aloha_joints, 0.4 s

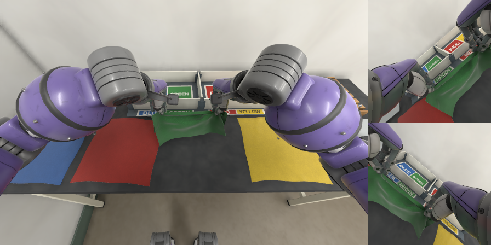R joints 70 36 -41 134 34 -104 50, 455 -101 138, 1 0 -100, 99 17 1, 0, tips 17 38 124, 21 51 126, 3 46 124, -13 47 121. L joints 81 36 -56 133 36 -103 63, 453 70 138, 1 0 -100, -99 13 -1, 0, tips 16 -43 123, 22 -52 126, 7 -49 125, -12 -47 122. Torso joints 398. Base. Head 0 54. Camera 170 0 468, 58 0 -81, 0 -100 0
[1.420, 0.630, -0.975, 2.320, 0.625, -1.792, 1.103, 0.00, 0.016, -0.043, 0.123, 0.022, -0.052, 0.126, 0.007, -0.049, 0.125, -0.012, -0.047, 0.122, 1.221, 0.626, -0.717, 2.341, 0.597, -1.814, 0.873, 0.00, 0.017, 0.038, 0.124, 0.021, 0.051, 0.126, 0.003, 0.046, 0.124, -0.013, 0.047, 0.121, 0.398, 0.000, 0.000, 0.000, 0.001, 0.949]

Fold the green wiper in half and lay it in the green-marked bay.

[1.410, 0.746, -0.929, 2.277, 0.684, -1.674, 1.025, 0.00, 0.020, -0.075, 0.105, 0.019, -0.028, 0.114, 0.005, -0.040, 0.119, -0.012, -0.047, 0.122, 1.287, 0.502, -0.790, 2.227, 0.533, -1.826, 0.874, 0.00, 0.020, 0.073, 0.106, 0.018, 0.025, 0.113, 0.006, 0.037, 0.119, -0.013, 0.047, 0.122, 0.398, 0.000, 0.000, 0.000, 0.001, 0.949]
